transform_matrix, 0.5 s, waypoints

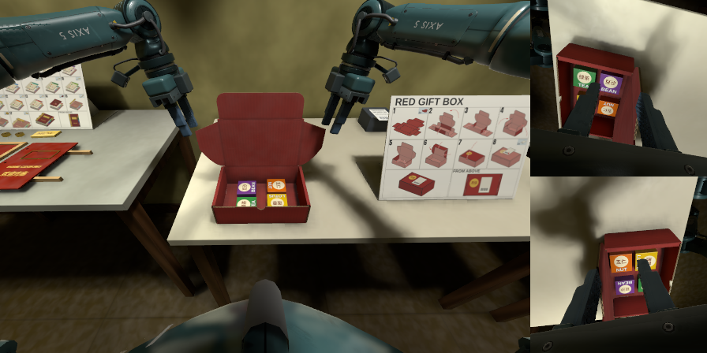R 570 -167 225, -7 19 -98, -98 -18 4, 41. L 555 189 227, -4 -21 -98, 100 -1 -4, 41. Base. Head 0 42. Camera 113 0 458, 74 0 -67, 0 -100 0
right matrix: 0.171 -0.982 -0.075 0.570 -0.964 -0.183 0.193 -0.167 -0.203 0.039 -0.978 0.225; gripper: 0.041
left matrix: 0.001 0.999 -0.043 0.555 0.978 -0.010 -0.208 0.189 -0.208 -0.042 -0.977 0.227; gripper: 0.041
base: 0.000 0.000 0.000
head: 0.001 0.732

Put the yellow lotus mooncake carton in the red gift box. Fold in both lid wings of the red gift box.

right matrix: -0.003 -0.999 -0.051 0.599 -0.979 -0.007 0.205 -0.156 -0.205 0.051 -0.977 0.232
left matrix: -0.183 0.983 -0.010 0.584 0.961 0.177 -0.211 0.178 -0.206 -0.048 -0.977 0.234
